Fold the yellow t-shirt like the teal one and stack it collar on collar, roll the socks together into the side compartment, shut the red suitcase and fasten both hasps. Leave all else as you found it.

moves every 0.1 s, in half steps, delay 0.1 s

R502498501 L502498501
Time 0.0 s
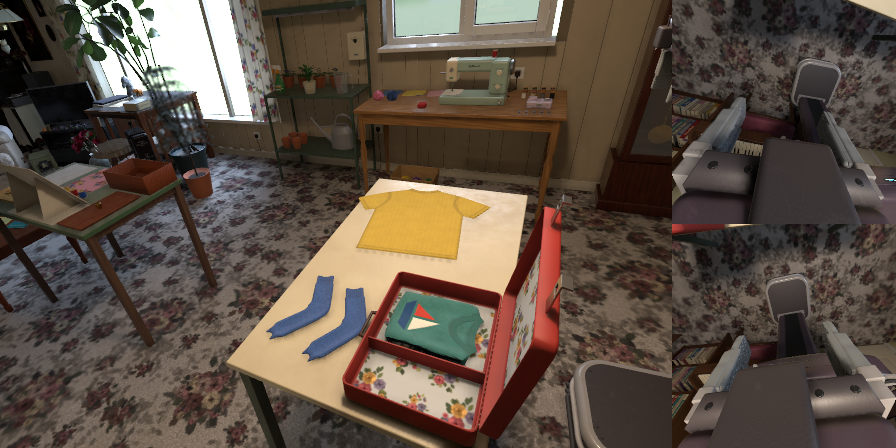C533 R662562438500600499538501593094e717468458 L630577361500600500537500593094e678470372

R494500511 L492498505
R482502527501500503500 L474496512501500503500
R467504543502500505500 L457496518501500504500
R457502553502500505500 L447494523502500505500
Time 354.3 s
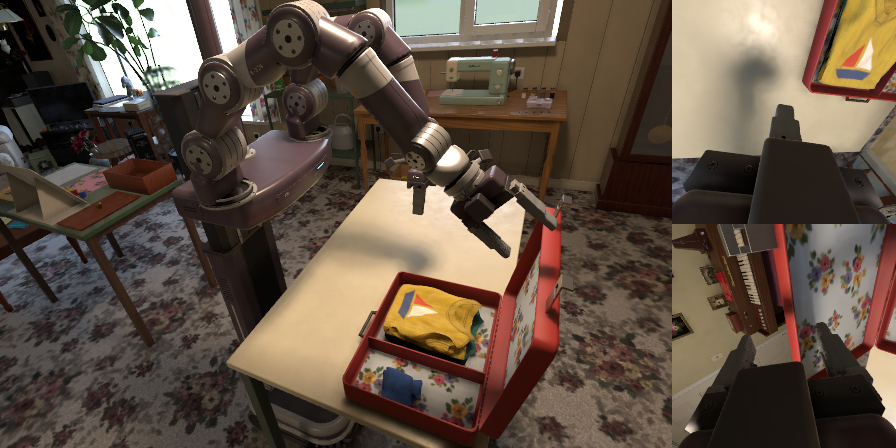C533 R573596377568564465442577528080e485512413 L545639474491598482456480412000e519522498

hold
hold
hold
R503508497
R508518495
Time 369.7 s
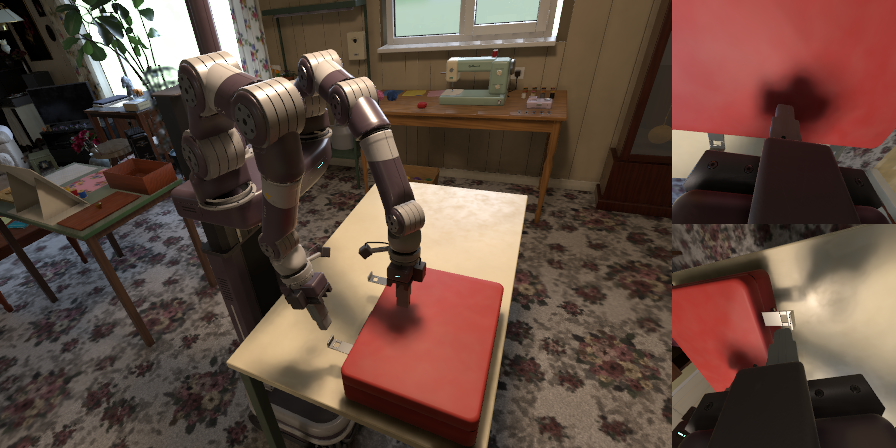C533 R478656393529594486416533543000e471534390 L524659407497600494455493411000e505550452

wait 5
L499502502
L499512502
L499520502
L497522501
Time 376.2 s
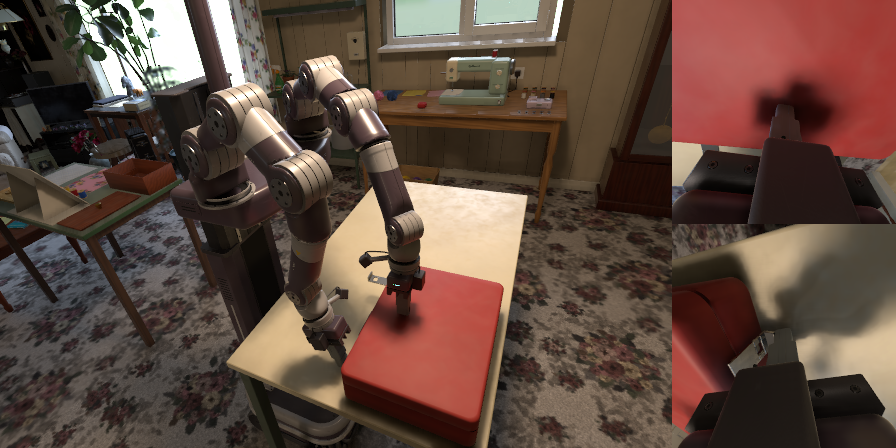C533 R485687391528595486415531542000e479565389 L524665407497600494455493411000e505556451

R512490496
hold
hold
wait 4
R510488497
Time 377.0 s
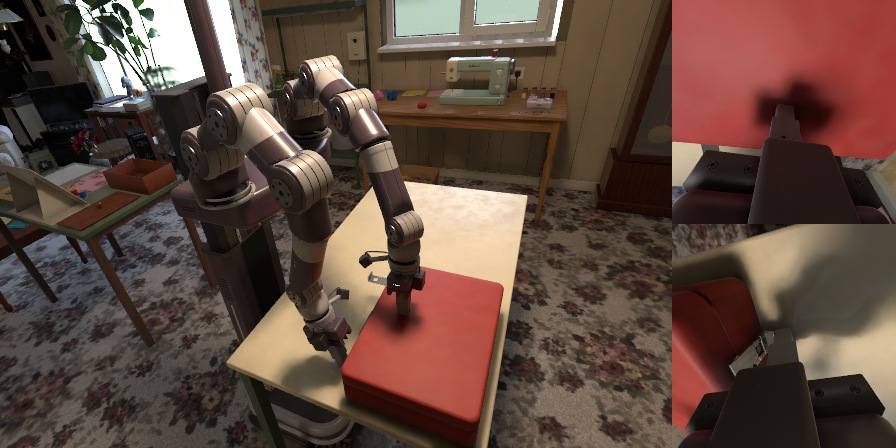C533 R486687391528595486415531542000e479565389 L524665407497600494455494411000e505556451

R507488498496500494500
R507486498
R507486498
R508484496
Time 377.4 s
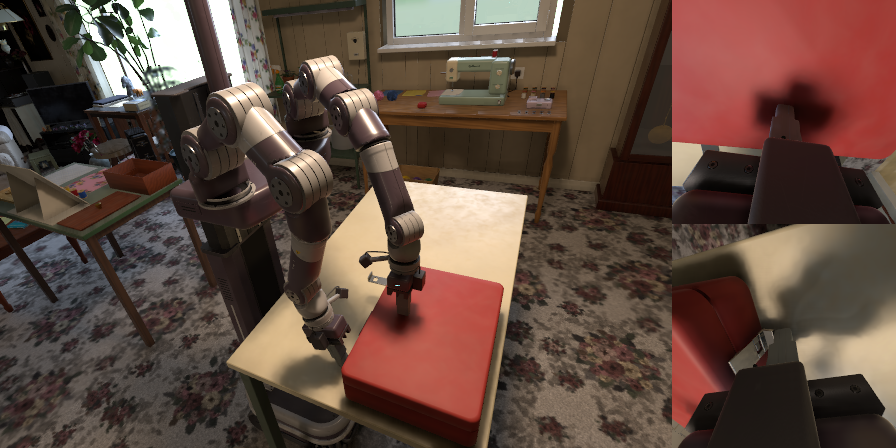C533 R486686391529595485416533542000e479564390 L524665407497600494456493411000e505556451

R510484495
R510486495
hold
hold
hold
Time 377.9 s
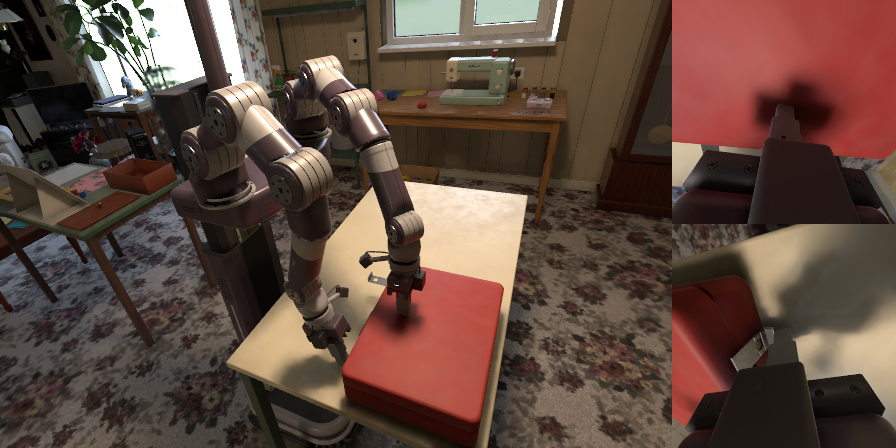C533 R486686391529595485415532542000e479563390 L524665407497600494456493411000e505556451

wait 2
R510488495
R511488493498498495500
R513488492
hold
R513490494
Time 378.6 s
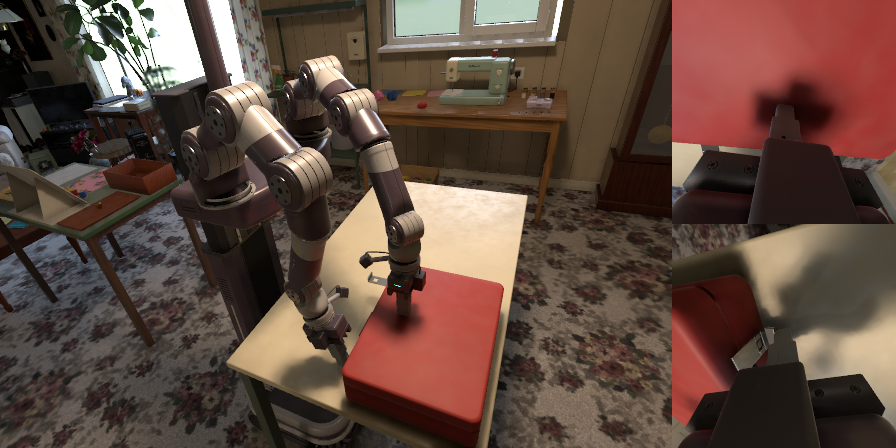C533 R486686390529595486415532542000e479563389 L525665406497600494456493411000e505556451

R515490495
R515490493
R513490494
R511494493
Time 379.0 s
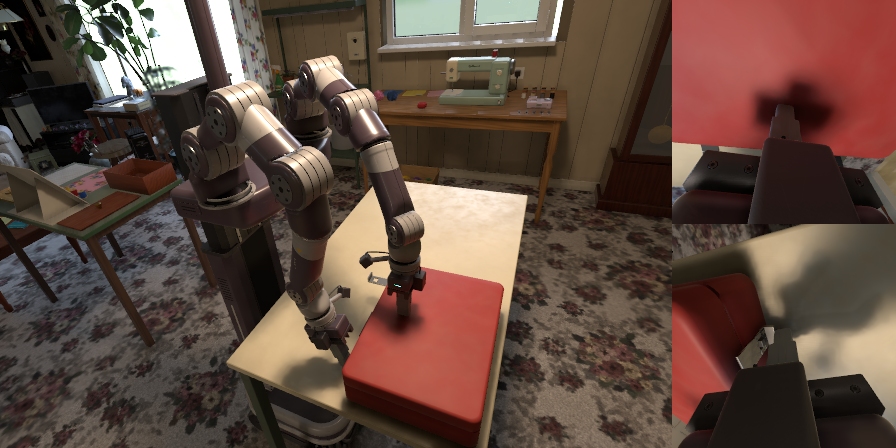C533 R487685390530594486415533542000e479563389 L525665406497600493456493411000e505556451

R513494494
hold
R515496493
hold
R516496491
L495520507
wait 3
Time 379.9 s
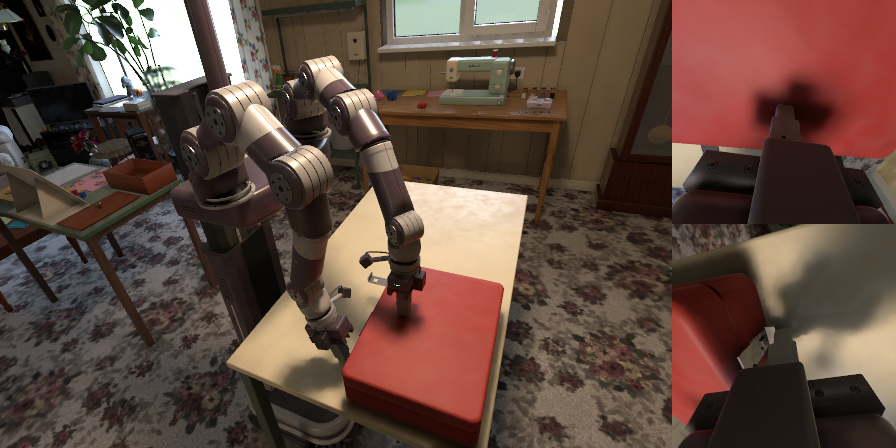C533 R487685390529595486415532542000e479563389 L525665406498600493456493411000e505556451

hold
R510496495
R505494498 L495516507
R497492503 L495508509502502501500
R491490507 L495498515500504500500
R486486510 L492486521501510498500
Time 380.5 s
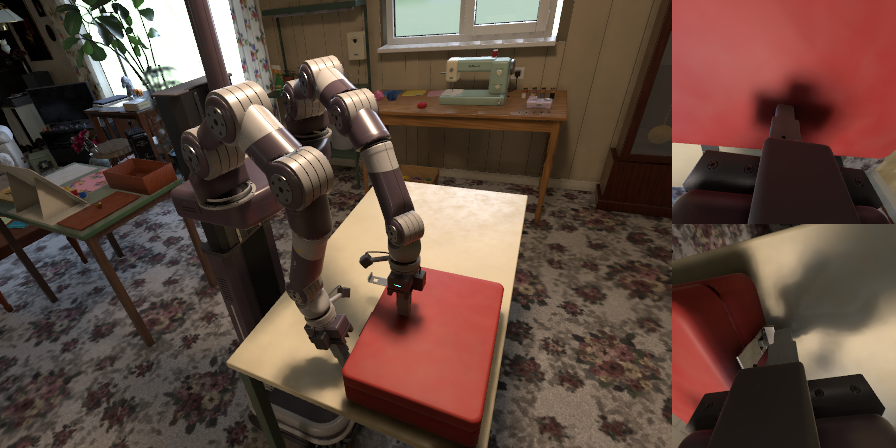C533 R487685390531594485416534541000e479562389 L525665406498600494455493411000e505555451

R483486513 L493474525501514498500
R485482512 L491470524501518496500
R488480510 L492476529502522494500
R491478507 L490480533503524492500
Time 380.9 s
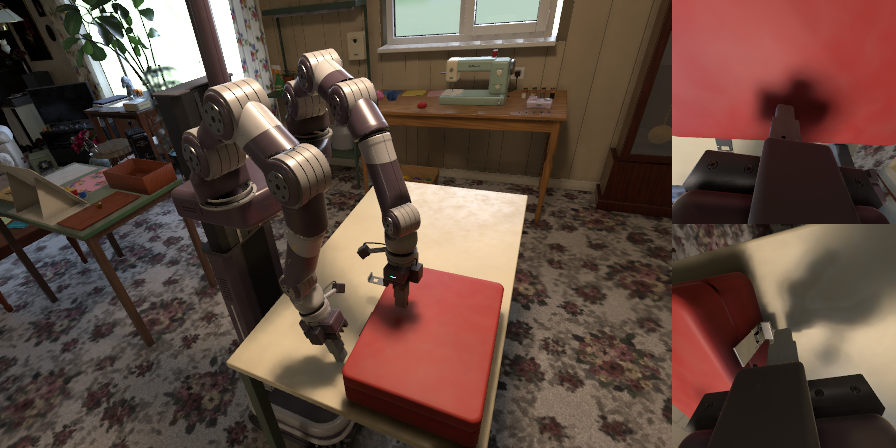C533 R484682391531594485416535541000e478561389 L523661410499600494447494415000e504550452

R496476505 L488482538503526492500
R499474504 L486484544505528493500
R499472504 L485484548505530493500
R499470504501500503500 L485488548503532492500
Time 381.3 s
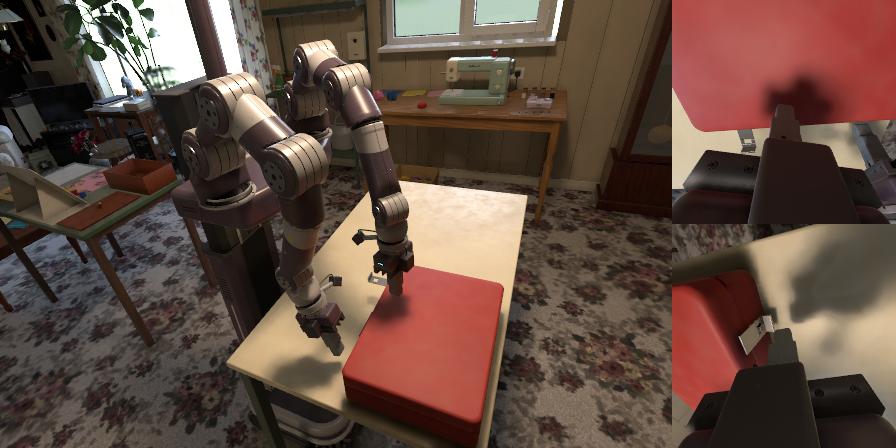C533 R483677392531594485416535541000e477555390 L521657419504600496430500428000e501541455

R498470506 L484490545503534491500
R503468503 L482494543503534491500
R506466502501500503500 L481494540503536491500
R510464502502500505500 L481496542503538491500
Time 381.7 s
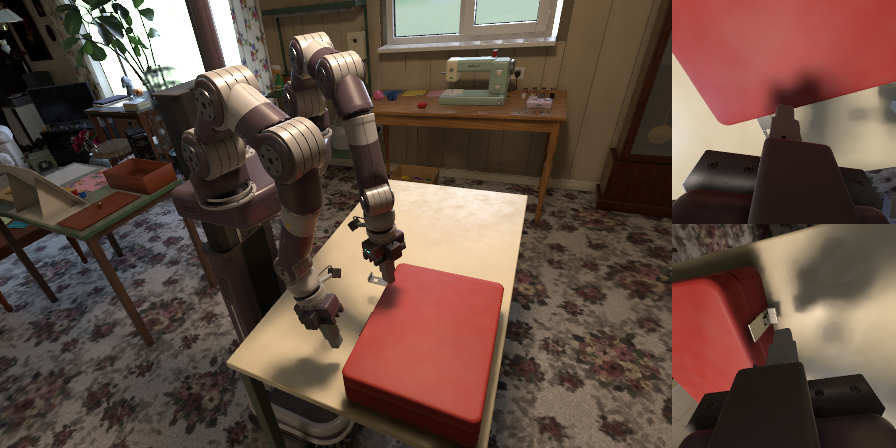C533 R484670393530594485415533542000e477547391 L517656428509600497415506448000e498536458

R514464503502500507500 L481496542503538491500
R517464500504500508500 L481496542503538491500
R520466499505500508500 L480498537504538489500
R524470498505500510500 L481498534504536489500
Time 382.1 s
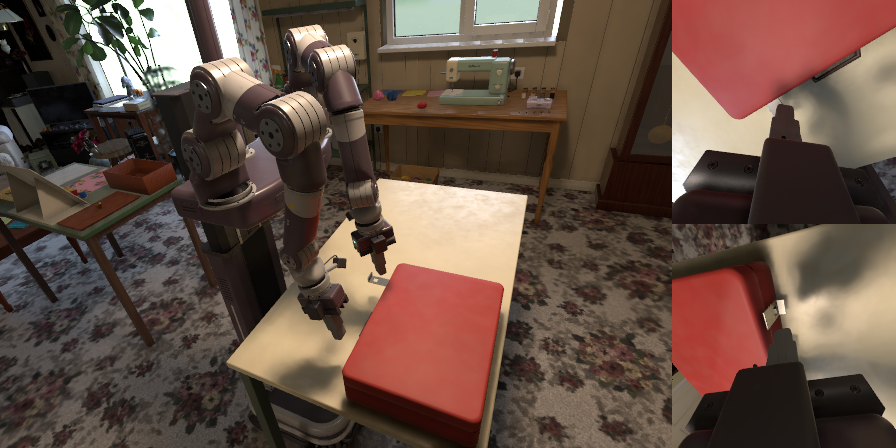C533 R487663392525596488414528542000e479538394 L513655436515599496405514473000e493535464

R531470496504500512500 L483498530503536491500
R538474495506500513500 L483500528503536491500
R543480494506500513500 L487502525503534491500
R545486493506500513500 L485502522503532491500
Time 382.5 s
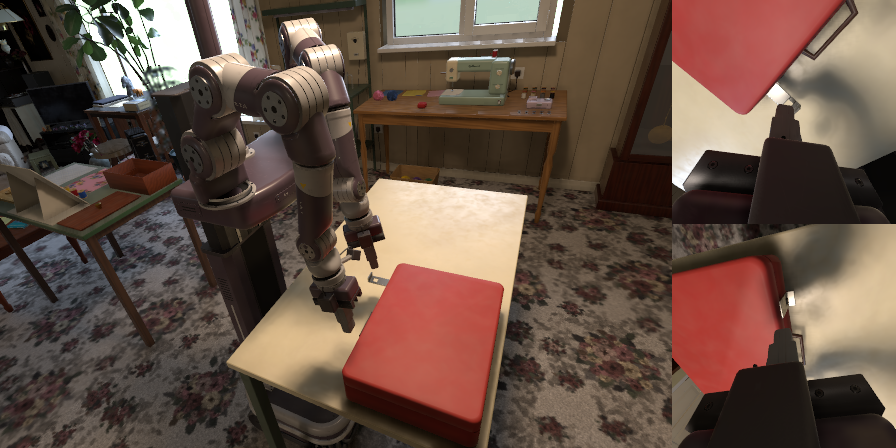C533 R494657391517598492412519543000e482531398 L510655441522597493402522499000e487536471

R548490492506500513500 L486502521503532492500
R546494489506500513500 L487504519503528492500e487504519
R546498491506500513500e530506498 L488504517502526494500e489504513
R545502493505500510500e530514498 L488506515502522494500e492506510
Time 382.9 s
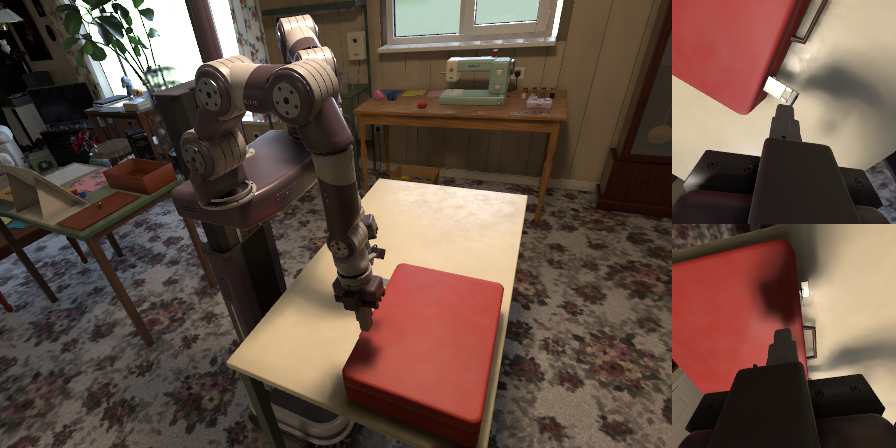C533 R504656390507600496411508544000e487531399 L507656445525596490406527521000e484537475

R543508494504500508500e525518501 L492504510502520494500e492504510
R536512496504500506500e519524501 L495504509501516496500e494506506
R529512496502500505500e518522498 L494502506501514496500e496504505
R520512499 L494504506501514496500e497504501
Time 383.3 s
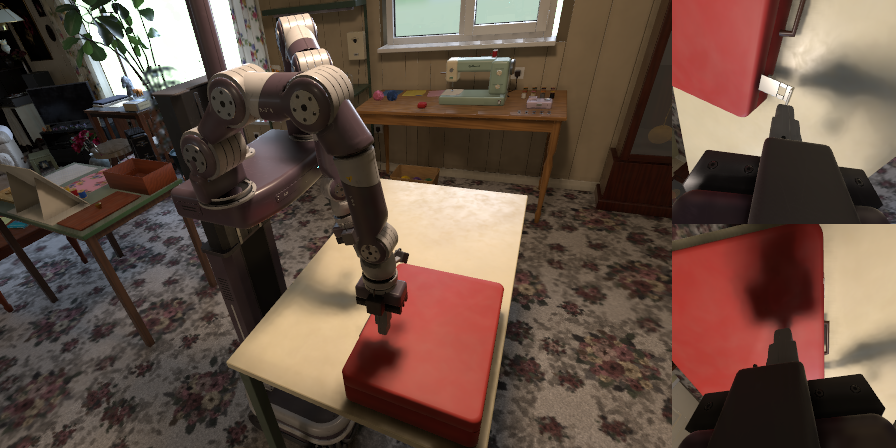C533 R512658388501600499410501544000e492536399 L506657447527595488411530534000e483538477

R513512498501500503500 L497504503501512496500e498502499
R509510499 L497504503501510498500
R506508500 L497504503501508498500
R501504503500500500500
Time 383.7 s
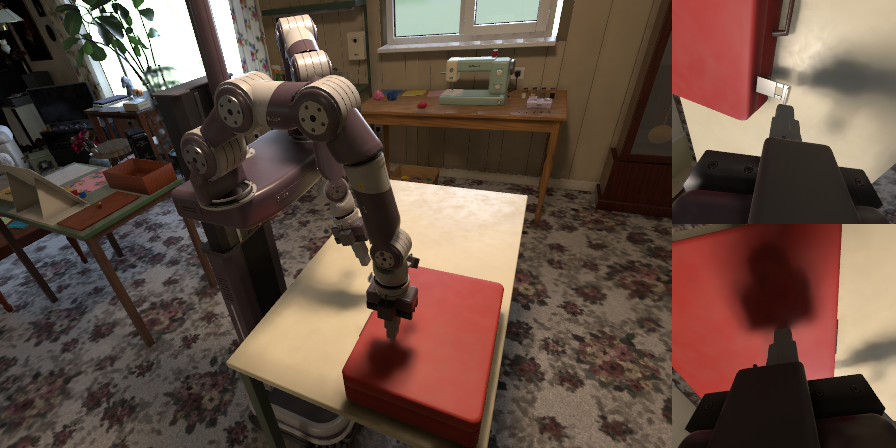C533 R515661388499600500410499544000e493539399 L505658447528595487415531542000e482539477

R499500502 L499500502498502499500
L499498502
L499498502500500500500
hold
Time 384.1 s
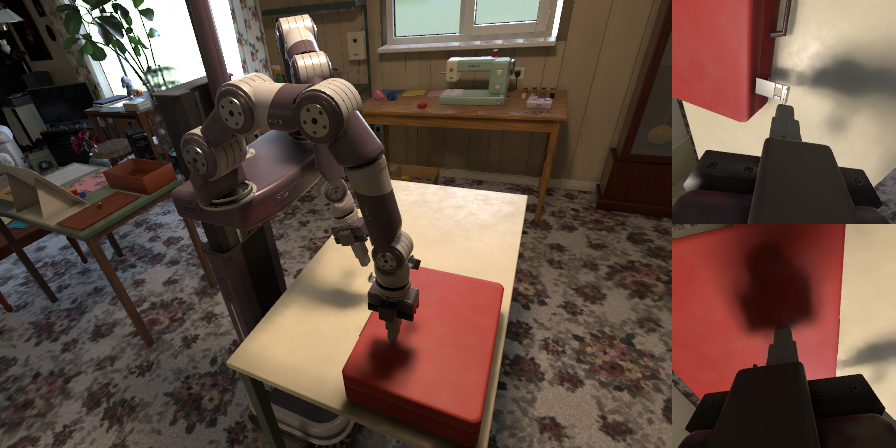C533 R515661388499600500410499544000e493539399 L505659447528595486415532543000e482539477

hold
hold
hold
R499504502
R499514502
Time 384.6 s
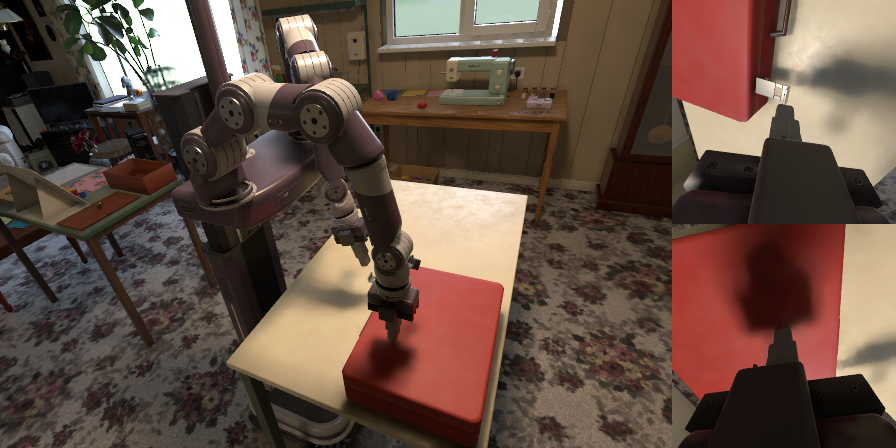C533 R515662388499600500410499544000e493539399 L505659447528595486415532543000e482539477

R499520502
R497520501
R499518502
R499516502
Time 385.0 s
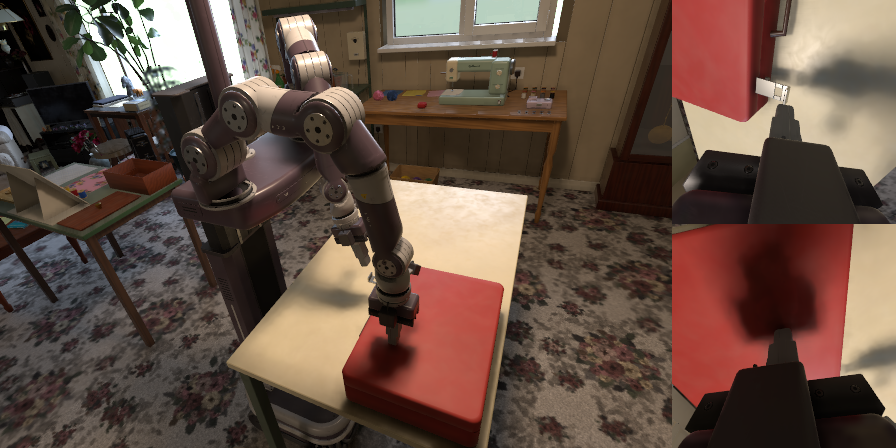C533 R515666387498600500410499544000e494543398 L505659447528595486415532543000e482539477

R499514504
R499516504
hold
hold
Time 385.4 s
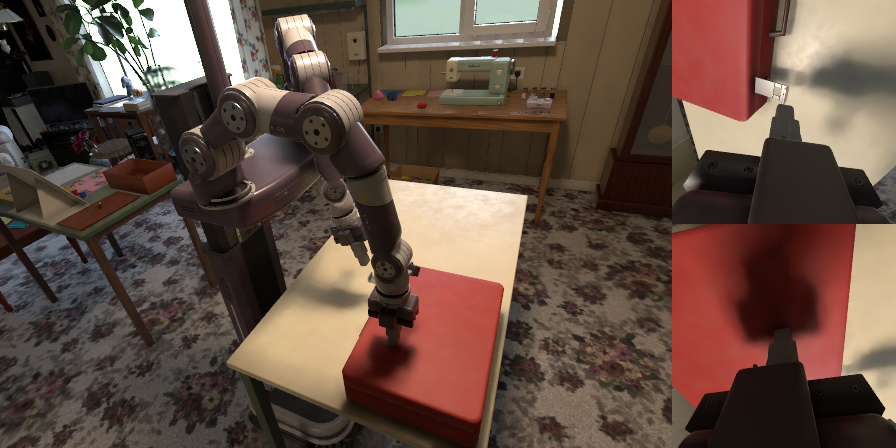C533 R515666387499600500410499544000e494544398 L505658447528595486415532543000e482539477

hold
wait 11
L505508498
L508516496498500499500
L510522497
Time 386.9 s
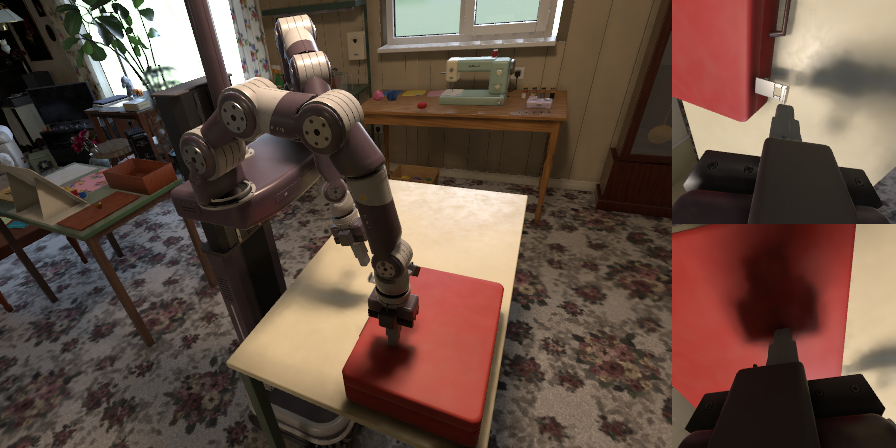C533 R515666387499600500410499544000e494544398 L505660447528595486415532543000e483540477

L507524498
L505526498
L503526499
L499526502
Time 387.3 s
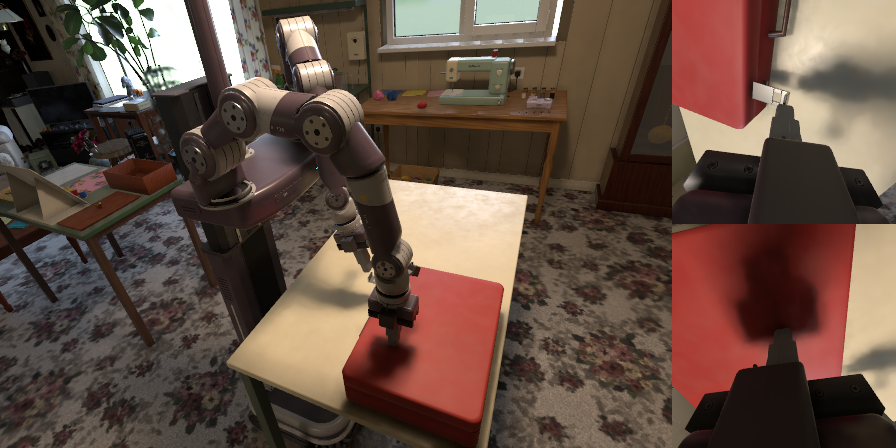C533 R515666387499600500410499544000e494544398 L506664446529595485415532542000e484544475

L499528502
L502528501
L507528498
L510526497
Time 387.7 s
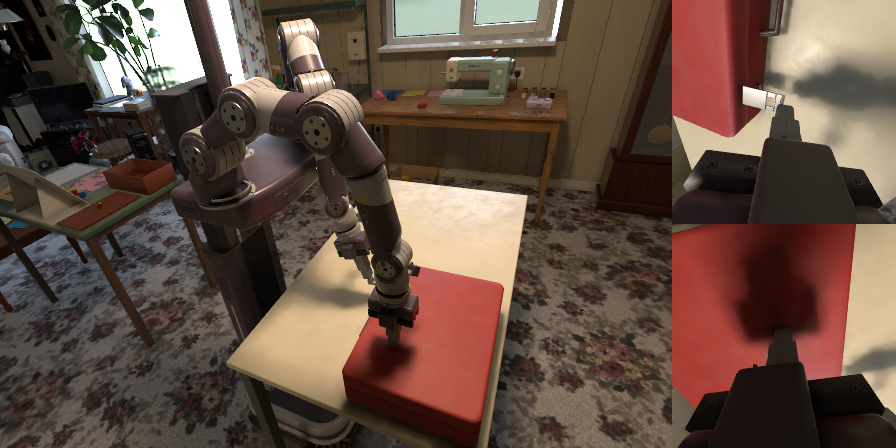C533 R515666387499600500410499544000e494544398 L506671446529595485415532542000e484551473

L510526495e508522484
L510526497
L508528496
L507526498
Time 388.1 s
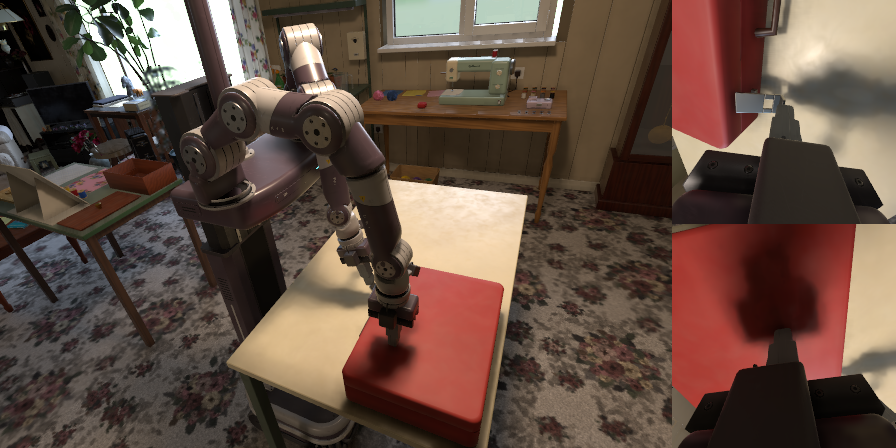C533 R515666387499600500410499544000e494544398 L508676446529595485416532543000e486556471

L507524498
L507522498e507520486
L509522499
L509518499
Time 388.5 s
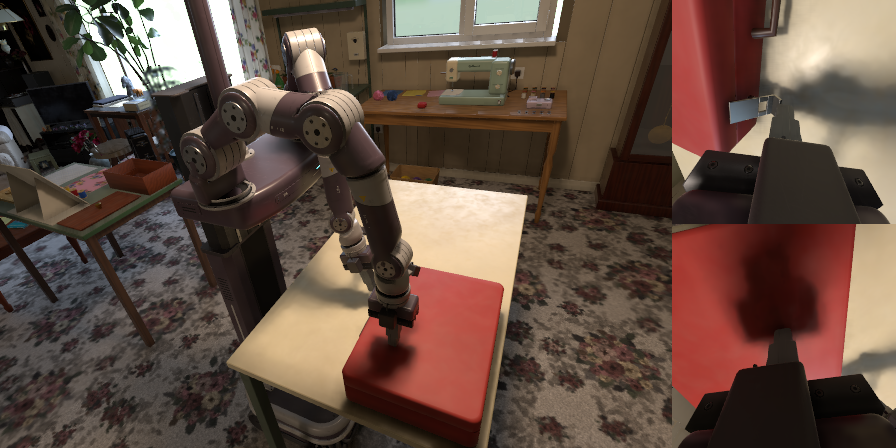C533 R515666387499600500410499544000e494544398 L509681445529594485416533542000e487560469

L510514497
L510508495
L510504495
L508502496
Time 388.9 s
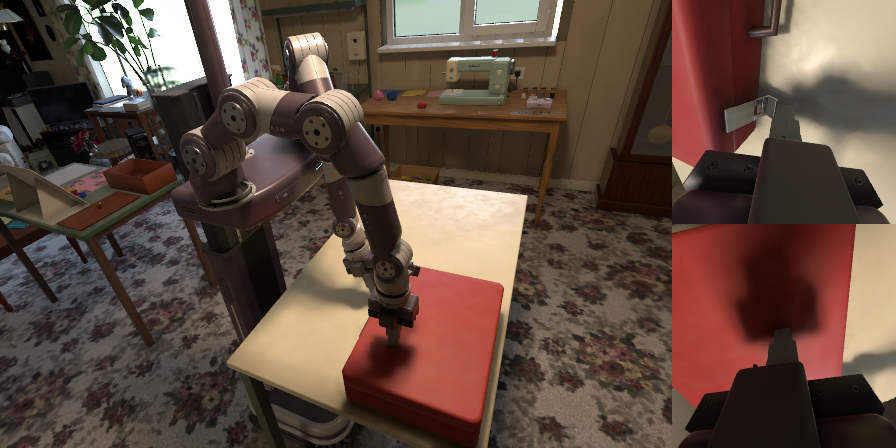C533 R515666387499600500410499544000e494544398 L511684444529595485415532543000e488562468

hold
hold
hold
L503498497501500498500
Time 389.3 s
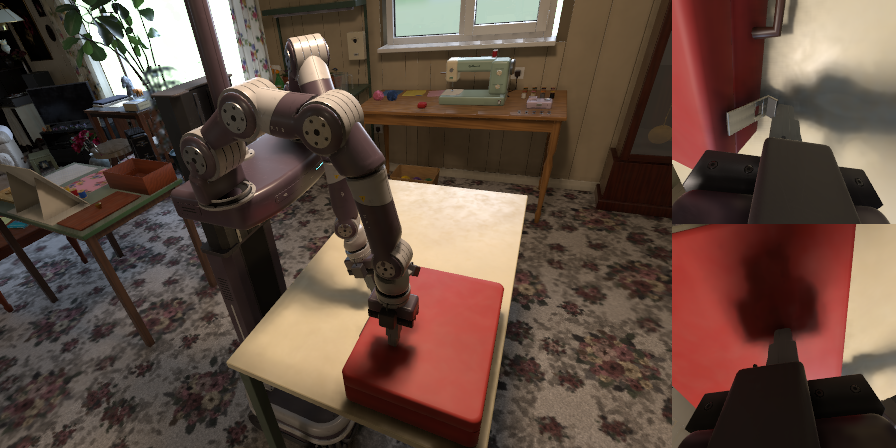C533 R515666387499600500410499544000e494544398 L511684444529595485415532543000e489563468

L506500496
L508500495
L508500495
L508500495
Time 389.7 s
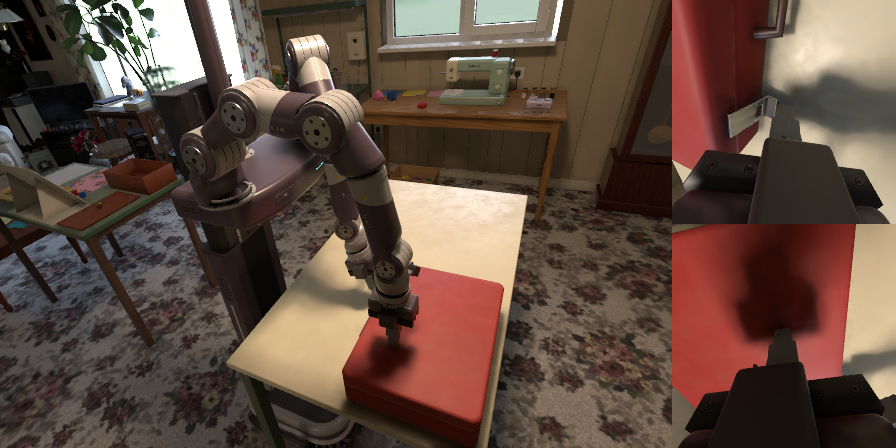C533 R515666387499600500410499544000e494544398 L512685443529595486415532543000e489563467

L510500495
L510498495
L508498495
L508498495
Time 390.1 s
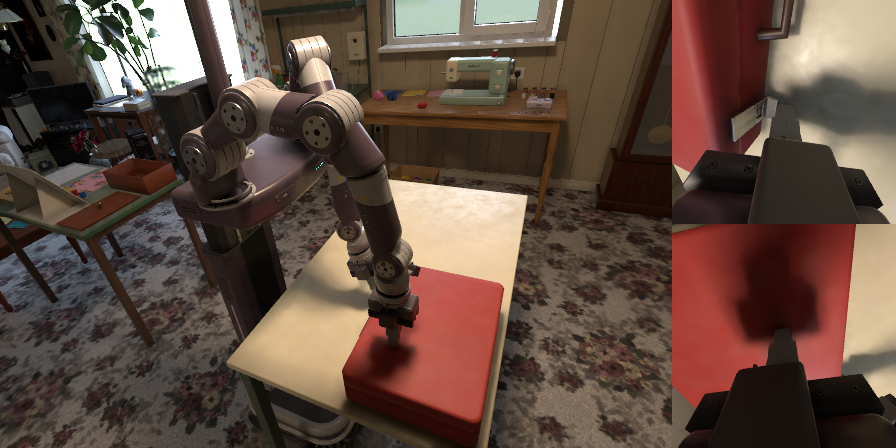C533 R515666387499600500410499544000e494544398 L513685443529595486416532543000e490564467

L508498495
L508498495
L508498495
hold
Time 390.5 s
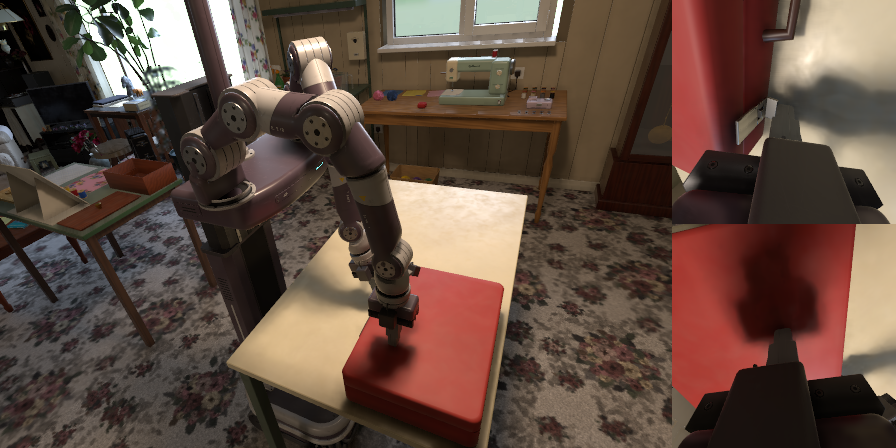C533 R515666387499600500410499544000e494544398 L515686442529595486415532543000e491564467

L506498496
L508498495
hold
L511500493
R499518504
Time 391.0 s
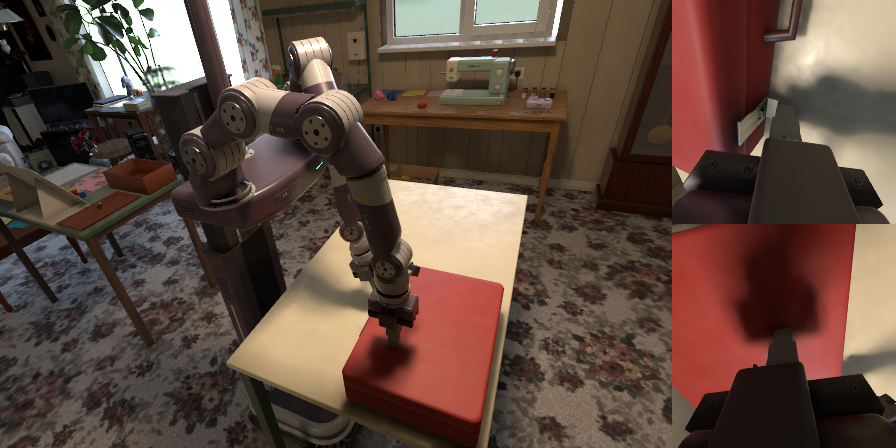C533 R515666387499600500410499544000e494544398 L515686442529595486415532543000e492564466

L511500493
hold
hold
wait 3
R497516503 L503500497497498497500
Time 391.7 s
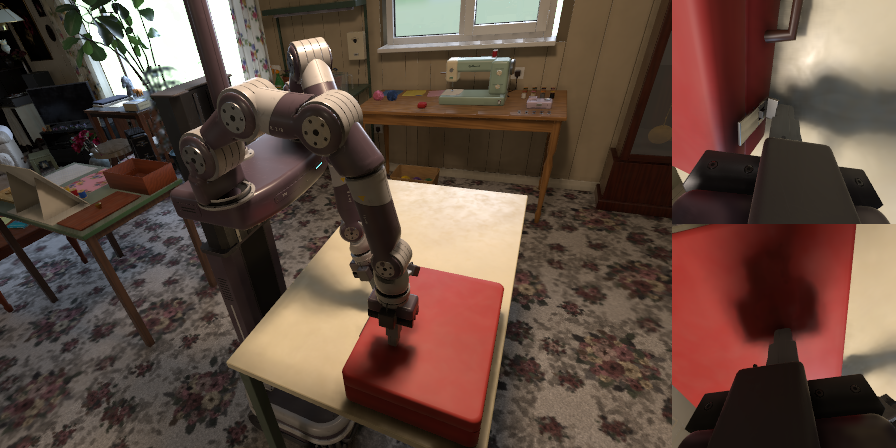C533 R515666387500600500410500544000e494544398 L515686442529595486415532543000e492564466

R497514503 L497498501
R497504503 L487494508
R494490504 L478488513e483486507
R487474506 L474482520498500499500
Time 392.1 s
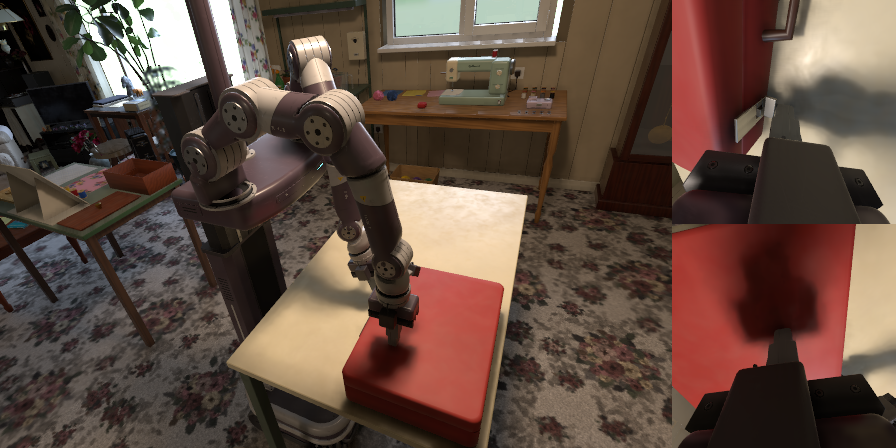C533 R515666388499600500410499544000e494543398 L513685443530594485415533542000e489563468

R480460508 L471474521
R470458512499500497500 L470466523
R463458514 L475460523
R455464513499500497500 L479456522
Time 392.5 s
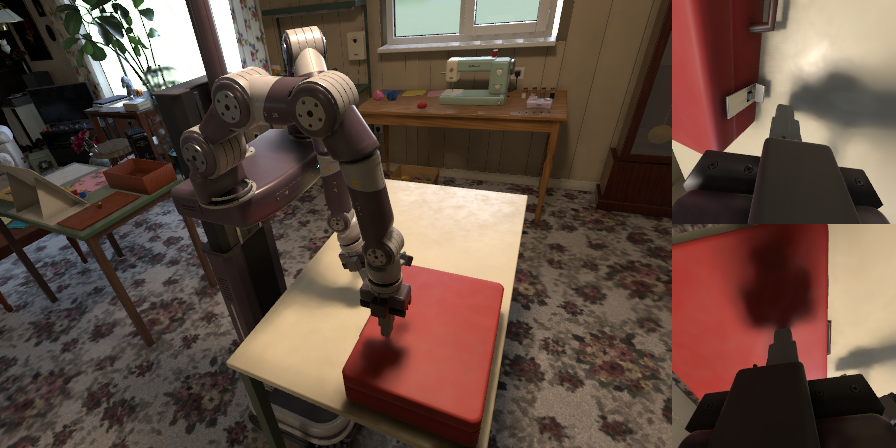C533 R510657389500600500410500544000e491534399 L507678447530594484416534541000e485556471

R455470513499500497500 L482458519
R471482511499502497500 L490472511
R488492504 L495490507
hold
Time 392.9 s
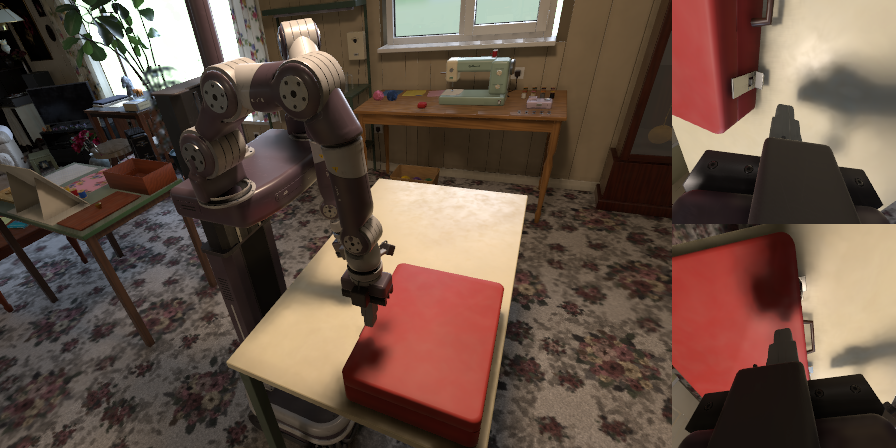C533 R503653391502600499411502545000e487528399 L505672450530594484416534542000e483550473

hold
hold
hold
L497500501
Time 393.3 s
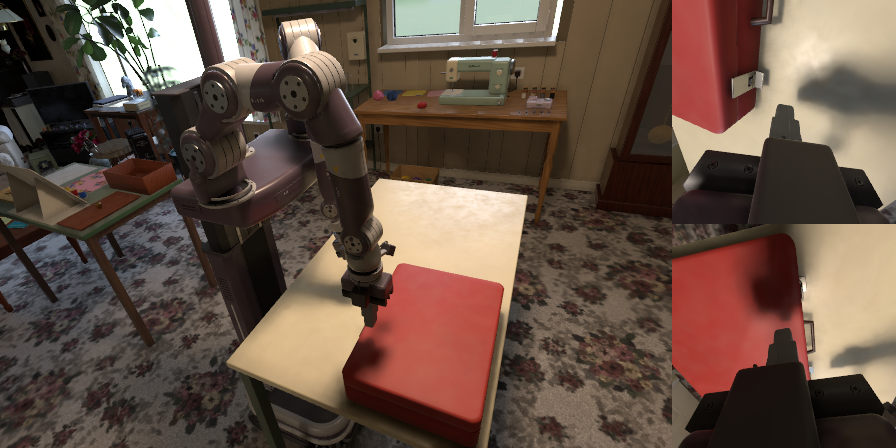C533 R503653391502600499411502545000e487528399 L505672450530594485416534542000e483550473

L498500499
hold
hold
hold
R478490509499500497540 L495480509500500500540
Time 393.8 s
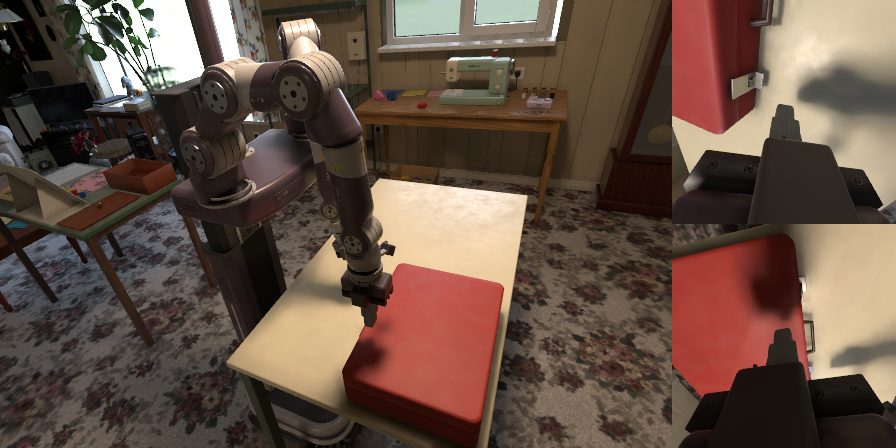C533 R503653391502600499411502545000e487528399 L505672449530594485415534542000e483550473

R456480516498500495540 L490462516500500500540
R444476518496500494540e462472510 L489454519500500500540e497452497
R444478518495500492540e453478513 L492454521501500498540e498452495
R450482516495500492534 L495456519501500498540
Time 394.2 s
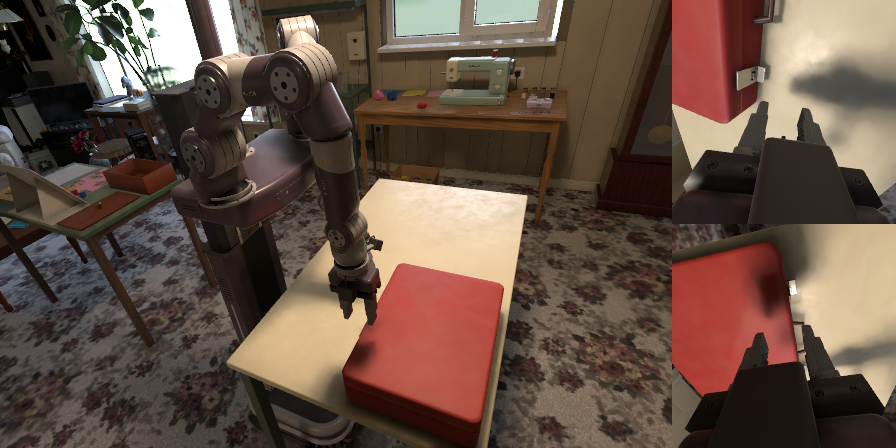C533 R495650393505600497411506545061e480523401 L503665452530594485416534542055e482541473

R455484513496500492500 L496460516
R457486512496500492500 L499470515
R459488513495500490500 L499484508
R473492509e485496501 Le505492487
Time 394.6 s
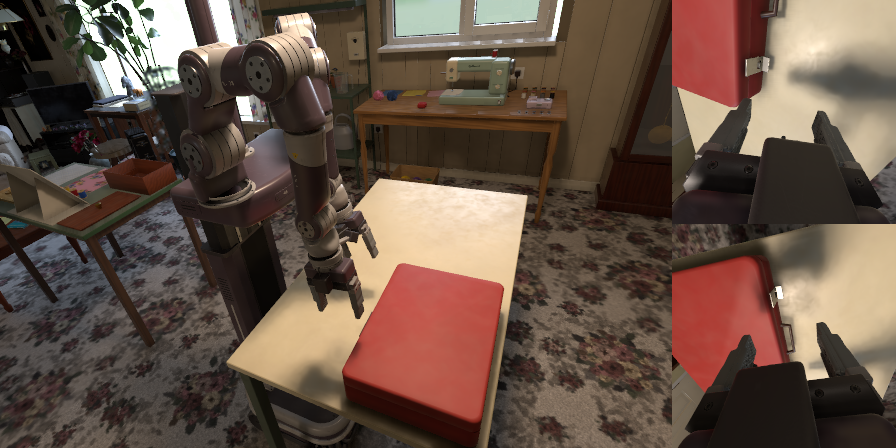C533 R487647395511599494411513544080e476521401 L502658455530594485416534542080e481536476

L499498502
R500498500
hold
hold
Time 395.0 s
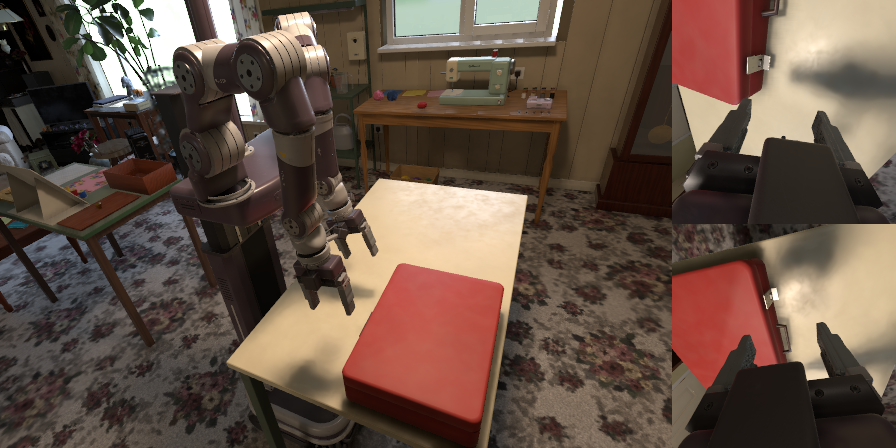C533 R483646396514599493412516544080e473520401 L502657455531594485416534542080e482535474

hold
R499494502 L499496502
R499482502e508484495 L499484502e502484501
R499466502e508468495 L499466502e502468501
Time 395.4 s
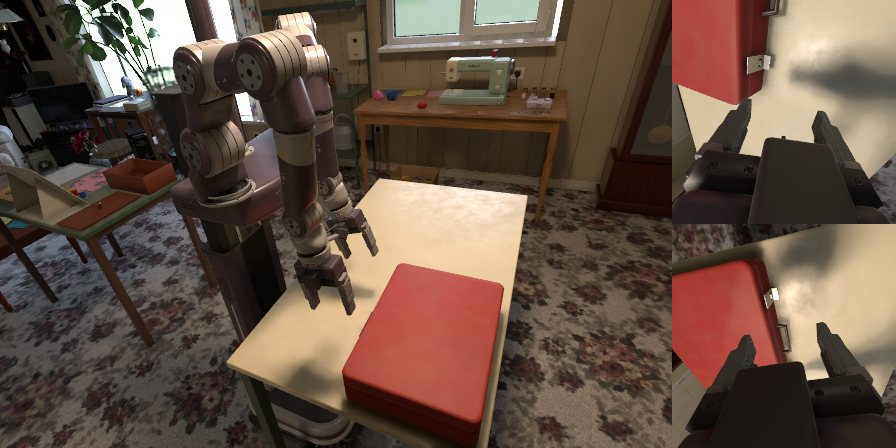C533 R483645396514599493412516544080e474518401 L502657455531594485416534542080e482534474

R499452502e506454496 L499452502e501452498
R499446502e500446500 L497444501e500446500
R497440501e497442501 L497440501e499440502
R497442503e497444501 L499444502e502444501
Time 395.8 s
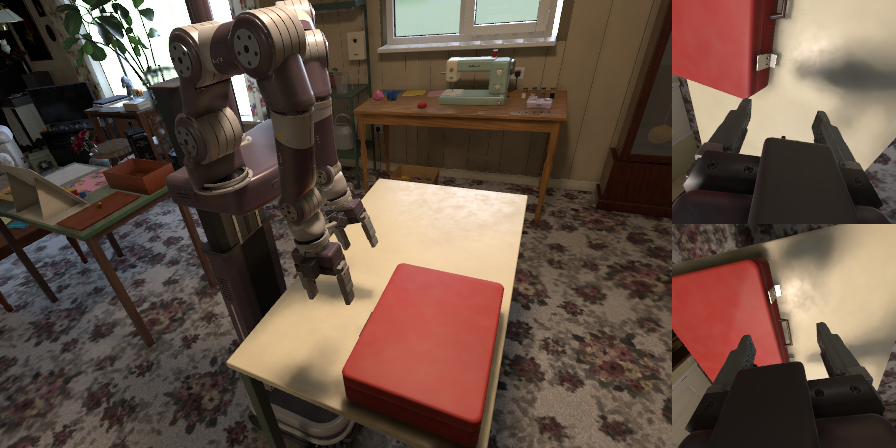C533 R484637396514599493412516544080e474510400 L502648455530594485416534542080e482526474

R499450502e500452500 L499452502e503452499
R499466502e505468498 L499466502e501466498
R499482502e505484498 L499482502e501482498
R499494502
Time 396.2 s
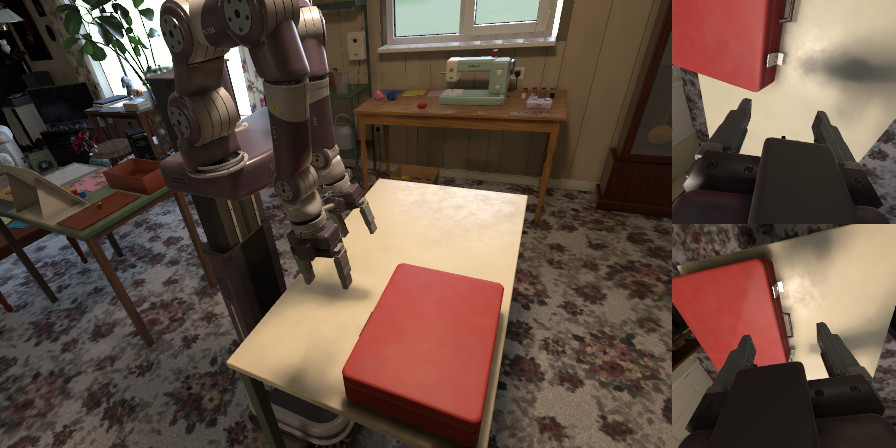C533 R483626396514599493412516544080e475500400 L502638455530594485416534542080e482515474

hold
hold
hold
hold
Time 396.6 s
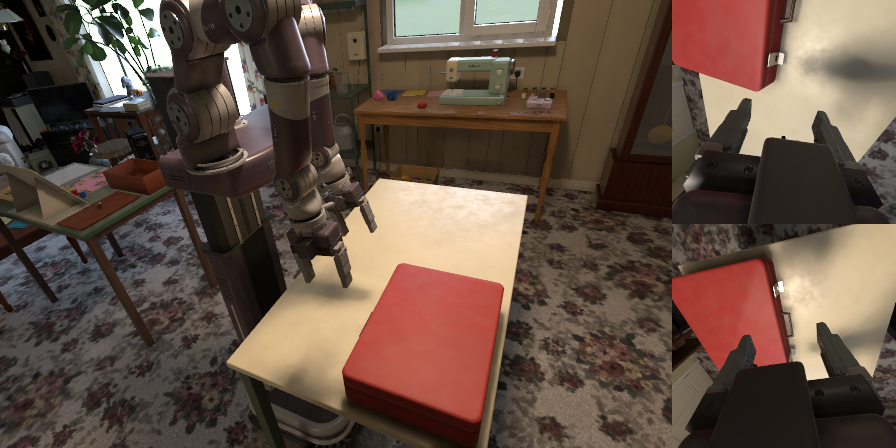C533 R483626396514599493412516544080e474500400 L502638455530594485416534542080e482515474

hold
hold
L499498502
hold
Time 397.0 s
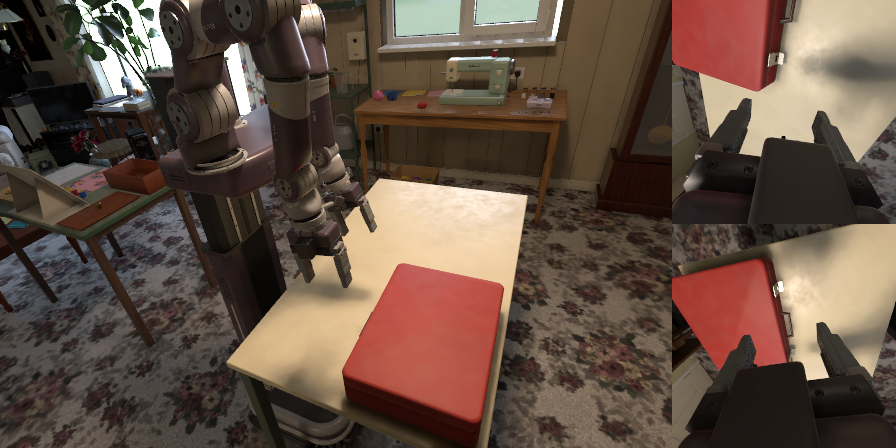C533 R483626396514599493412516544080e474500400 L502638455530594485416534542080e482515474

hold
hold
hold
hold
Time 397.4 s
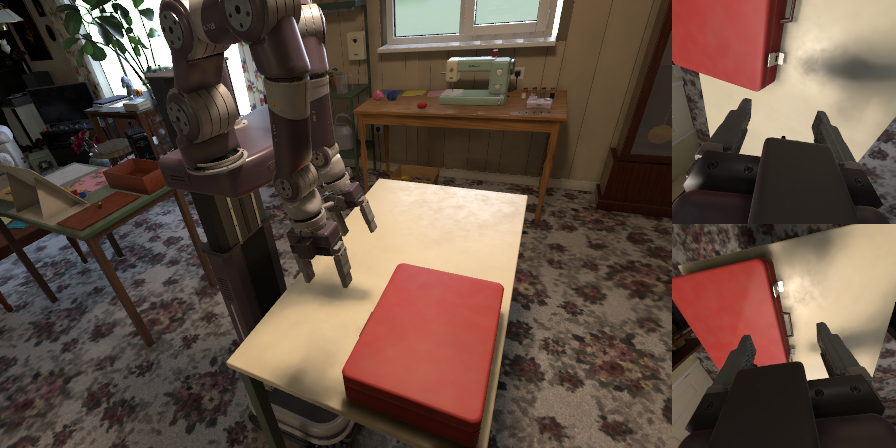C533 R483626396514599493412516544080e474500400 L502638455530594485416534542080e482515474

done
